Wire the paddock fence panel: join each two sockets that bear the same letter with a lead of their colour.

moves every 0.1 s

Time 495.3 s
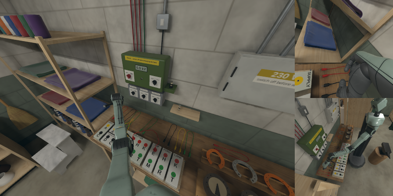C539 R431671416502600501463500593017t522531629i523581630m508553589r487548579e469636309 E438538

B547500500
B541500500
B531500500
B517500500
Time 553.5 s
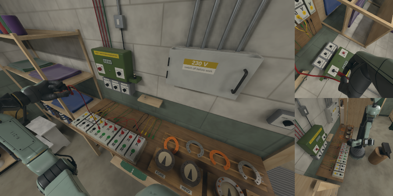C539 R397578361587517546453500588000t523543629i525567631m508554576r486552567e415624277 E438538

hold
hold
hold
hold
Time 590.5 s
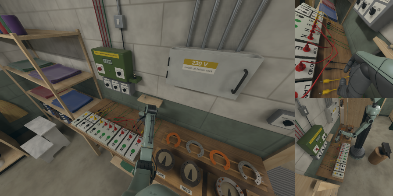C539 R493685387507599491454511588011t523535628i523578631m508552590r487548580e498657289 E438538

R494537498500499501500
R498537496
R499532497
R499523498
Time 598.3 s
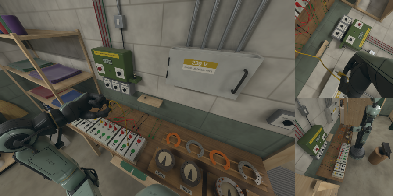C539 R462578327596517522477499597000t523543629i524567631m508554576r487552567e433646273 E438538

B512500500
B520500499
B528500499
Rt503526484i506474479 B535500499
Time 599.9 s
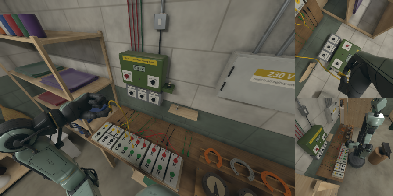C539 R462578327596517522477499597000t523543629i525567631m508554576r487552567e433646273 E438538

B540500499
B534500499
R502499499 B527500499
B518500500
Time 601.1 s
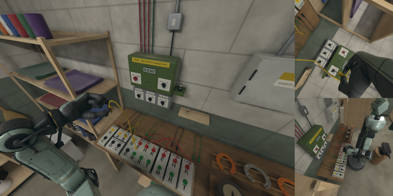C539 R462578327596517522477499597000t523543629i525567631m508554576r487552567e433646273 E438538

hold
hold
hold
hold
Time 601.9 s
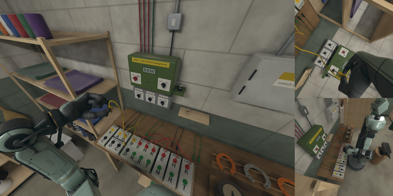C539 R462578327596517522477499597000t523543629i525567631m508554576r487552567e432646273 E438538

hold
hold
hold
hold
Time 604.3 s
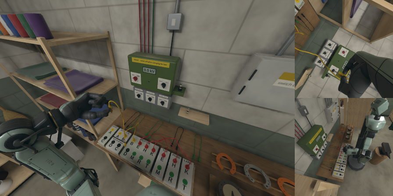C539 R462578327596517522477499597000t522542629i525567631m508554576r487552567e432646273 E438538

hold
hold
hold
hold
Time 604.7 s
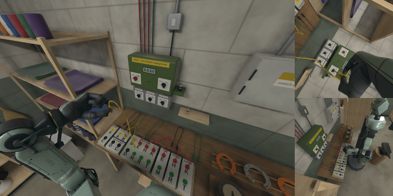C539 R462578327596517522477499597000t522542629i525567631m508554576r487552567e432646273 E438538

hold
hold
hold
hold
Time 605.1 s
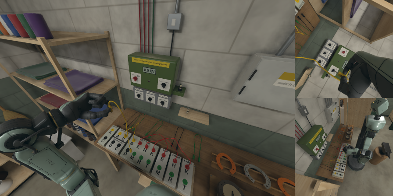C539 R462578327596517522477499597000t522542629i525567631m508554576r487552567e432646273 E438538

hold
hold
hold
hold
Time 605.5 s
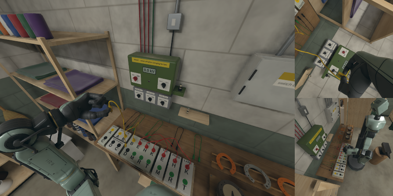C539 R462578327596517522477499597000t522542629i525567631m508554576r487552567e432646273 E438538

hold
hold
R500504500
R500510501
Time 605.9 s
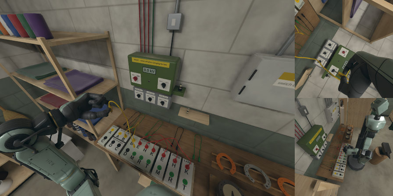C539 R462579327596517522477499597000t522542629i525567631m508554576r487552567e433647272 E438538

R499519502t504526484i506474479
R499528503
R499536503499499500500
R499540504
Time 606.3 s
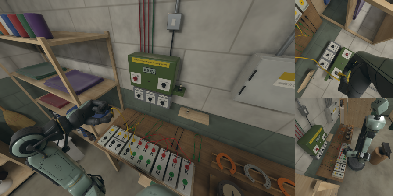C539 R462591329596517523477500597000t523542629i525567631m508554576r487552567e441655267 E438538

R500540509
R502539514
R505536521
R508534528
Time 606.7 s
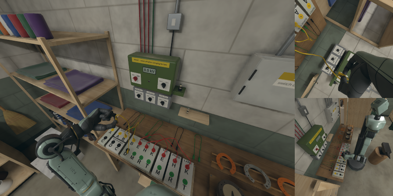C539 R463608335596517523477500597000t523542629i525567631m508554576r487552567e454663262 E438538

R510532533
R510531535500499500500
R508531535500498500500
R505532535500496500500
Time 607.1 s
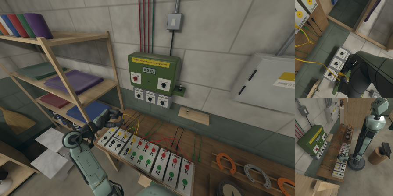C539 R467622350596517523477500597000t523542629i525567631m508554576r487552567e463666262 E438538

R499533533501493500500
R492536530501491500500
R484538528501488500500
R478539526501485500500
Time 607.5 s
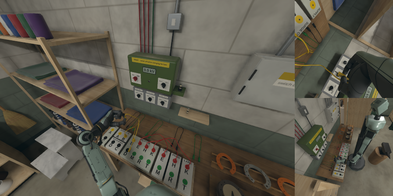C539 R464639364593516534465500594000t523542629i525567631m508554576r487552567e468669260 E438538

R475540522501485499500
R474540517501486499500
R473539510501487500500
R473538504500488500500
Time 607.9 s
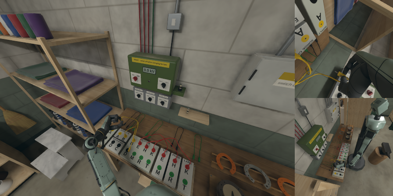C539 R452657373584515552448499585000t523542629i525567631m508554576r487552567e472671255 E438538

R475534500500490499500
R478528497501492500500
R485519497501495500500
R491512499500497500500
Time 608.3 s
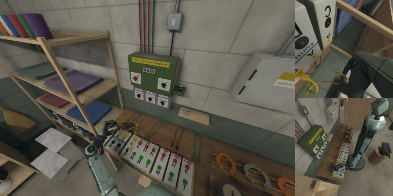C539 R443670373578514561439499579000t523542629i525567631m508554576r487552567e474672251 E438538

R496506500
hold
hold
hold
hold
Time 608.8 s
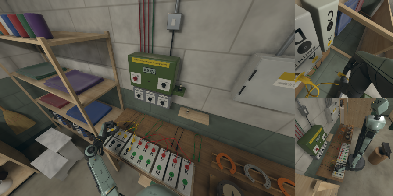C539 R442671373577514562438499578000t523542629i525567631m508554576r487552567e474672251 E438538

hold
hold
R499505500499500500500
R499513500498500500500
R500524500497499501500
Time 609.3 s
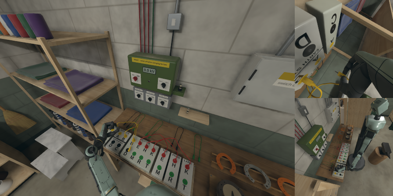C539 R442675373577515562437500578000t523542629i525567631m508554576r487552567e474672251 E438538

R500532501496499501500
R500533501497500501500
R499529501497500501500
R499521500
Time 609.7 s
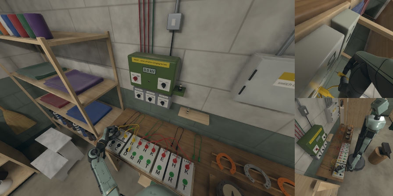C539 R441689373577519561437503578000t523542629i525567631m508554576r487552567e474672251 E438538

R500513500
R501508500
R500504500
hold
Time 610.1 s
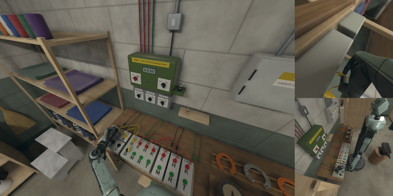C539 R441692373577519561437503578000t523542629i525567631m508554576r487552567e474672251 E438538

R500501500
hold
hold
R500503500
R500504500
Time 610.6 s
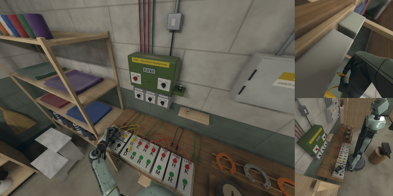C539 R441692373577520561437503578000t523542629i525567631m508554576r487552567e474672251 E438538

R500505500
R500506500
hold
hold
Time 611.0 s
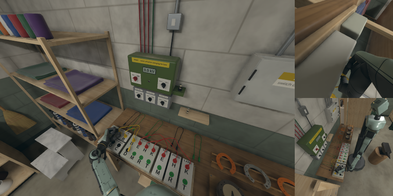C539 R441693373577519561437503578000t523542629i525567631m508554576r487552567e474672251 E438538

R500502500t503521488i505480486
R500501500t501507497i502492496
Rt500499500i501500500
Ri500501500
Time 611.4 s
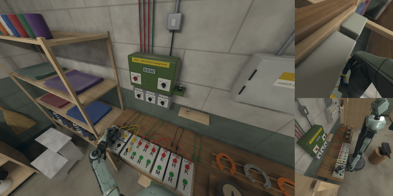C539 R441693373576520561437503578000t522541629i525567631m508554576r487552567e474672251 E438538

Rt500499500
R500499500t500499500i499501500
R500495499502500500500t500496500i499503500
R500492499504500501500t500495500i499504500
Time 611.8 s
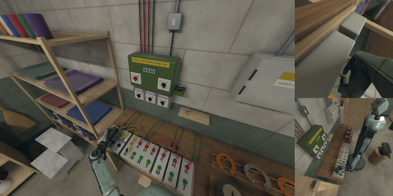C539 R441692373576519562437502578004t522539629i524570631m508554576r487552567e475672251 E438538

R500490499t501498500i500504500m500499503r500499502
R500489499501500500500t500501500m500499507r500497507
R500493499t500503500m500498509r500497508
Ri500500499m500500507r500498508
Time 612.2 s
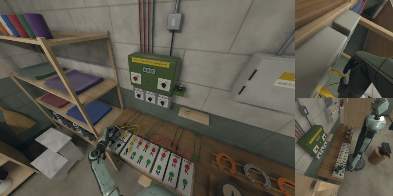C539 R441689372576518562437500578005t522539629i524573631m508552584r487549574e475672250 E438538

Rm500500506r500499506
Rm500501504
Rt500502499i500498500m500500503r500500503
R500501500t499505499i500495500r500500501
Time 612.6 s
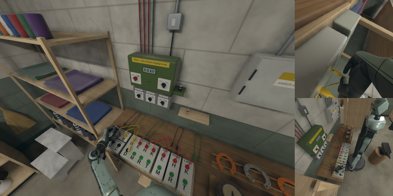C539 R441689372576518562437500578003t522540629i524571630m508552589r487548580e475672250 E438538

hold
R500501501t500504500i501495500
R500502501t500503500i500495500
R500504500t500503500i500495500
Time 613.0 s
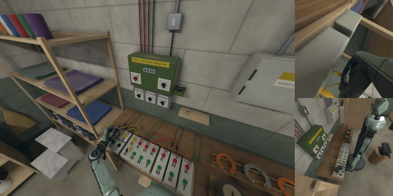C539 R441690373576518562437500578000t522545629i525565631m508552589r487548580e475672250 E438538

R500507499t500503500
R500509499t501504497i501495497
R501512500t503514491i503485490m500500497r500501497
R501515500t505523484i506477482m500500496r500500496
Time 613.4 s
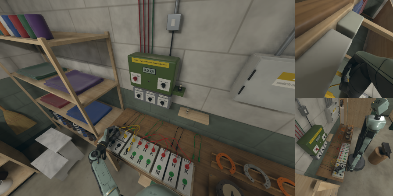C539 R441691373576517562437499578000t522546628i525566632m508552588r487549578e474672251 E438538

R501517500t505526482i506475480
Rt505527482i506473479m500500496r500500497
Rm500500496r500500497
Rm500500496r500500497
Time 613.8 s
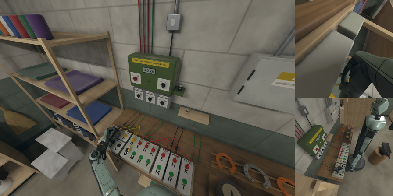C538 R441692374576517562437498578000t521546628i525565632m508552583r487549574e474672252 E438538

Rm500500496r500501497
Rt504521487i505479485m500500498r500500498
Rt501507496i501492495m500500501r500500501
R501512501t500499500i500501500
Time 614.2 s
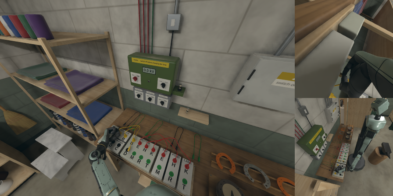C538 R441691374576517562437499578000t521546628i525565632m508552581r487549572e474672252 E438538

R501510501m500500502
R501507500t500498500
R501503500i500502500
R501500501t500496500i499504500
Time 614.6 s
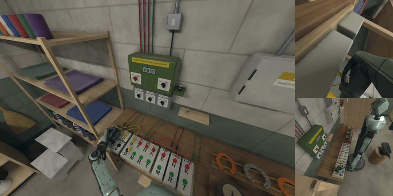C539 R441691373576518562437500578000t521544628i525566631m508552582r487549573e475672250 E438538

R501497501t500494500i499509500m500500503r500500502
R500495500t501491500i499513499m500499504r500500504
R499496499i499508499m500499504r500500505
R497496498t501496500i500503499m500501504
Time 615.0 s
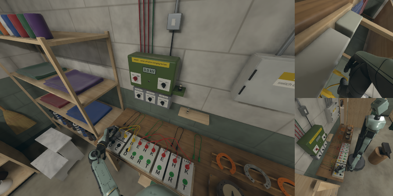C539 R441690372576518562437500578010t522536628i523578631m508551586r487549578e475672250 E438538

R494494496t500499500i500499500r500500502
R492491493m500501503r500500501
R490484491
R489476490r500500501
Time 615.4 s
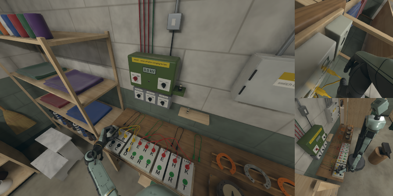C539 R437684369576518562437500577011t522535628i523577631m508552590r487549579e474672249 E438538

R493471489497499502500
R501471488494498504500
R512478486490495508500
R519485485486493511500
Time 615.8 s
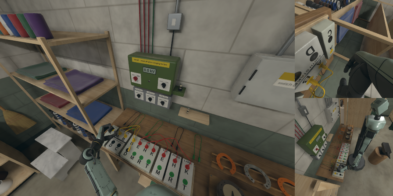C539 R439674363570533563432503573011t522535628i523577631m508552590r487549580e477673247 E438538

R523491485484493512500
R523497486484493512500
R523500487484493512500
R524501488484493512500
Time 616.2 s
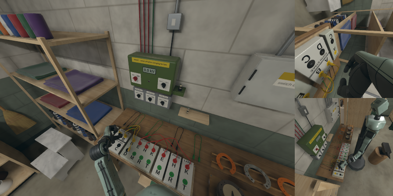C539 R449673357554560560423507563011t522535628i523577631m508552590r487549580e484674243 E438538

R524501488483493512500
R524501488483493512500
R524501488483492512500
R524503488483492513500
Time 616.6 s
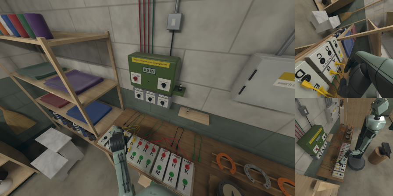C539 R458674350533581548414506550011t522535628i523577631m508552590r487549580e487674245 E438538

R525504488482493513500
R525507488483493512500
R522514488484494511500
R517521489487495508500
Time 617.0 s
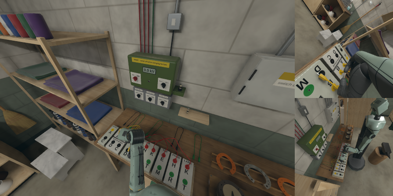C539 R467679344513595530408501540011t522535628i523577631m508552590r487549580e490674250 E438538

R509524491492497505500
R503523494496499502500
R500517496
R500510498
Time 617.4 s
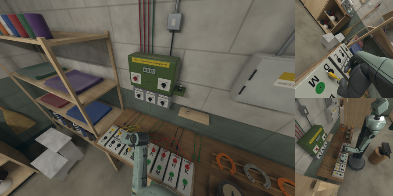C539 R469688341510596525407500537011t522535628i523577631m508552590r487549580e491674246 E438538

hold
R500501500
hold
hold
R499505497500501500500
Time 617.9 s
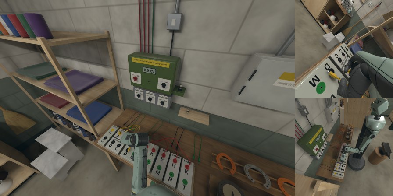C539 R469689341510596525407500538011t522535628i523577631m508552590r487549580e491674245 E438538

R498510494501502499500
R497515492502503499500
R496517492502503499500
R498515495
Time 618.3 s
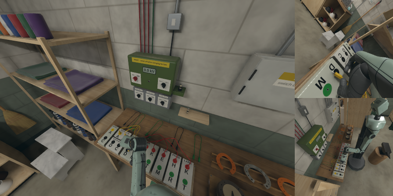C539 R468695338512596526409501541011t522535628i523577631m508552590r487549580e491675238 E438538

R499512498501500500500
R500509500
R500506500
hold
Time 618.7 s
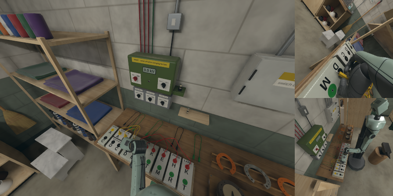C539 R467699338512596527409500541011t522535628i523577631m508552590r487549580e491675235 E438538

hold
R500500500
hold
Rt500501500i500498500
Rt500505500i500495500
hold
